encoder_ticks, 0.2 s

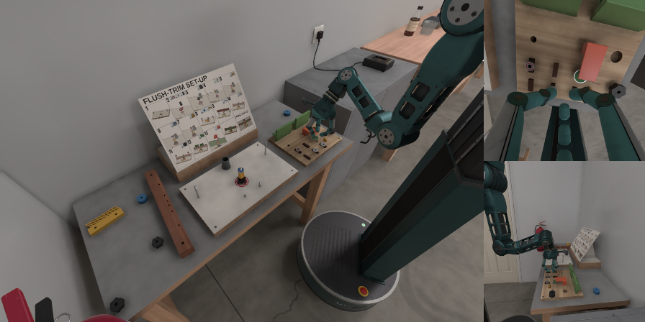R joints 47 -3 116 43 -106 107, 320 -151 83, 1 1 -100, -76 -66 -1, 22, tips 0 -23 152, 15 9 151, -15 9 151. Torso joints 788. Base. Camera 340 663 709, 27 -63 -72, -94 -35 -5
2586,2013,3369,2535,842,3261,22,0,-23,152,15,9,151,-15,9,151,788,0,0,2048

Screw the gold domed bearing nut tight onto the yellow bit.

2673,2027,3322,2536,805,3171,21,0,-21,152,14,8,151,-14,8,151,788,0,0,2048
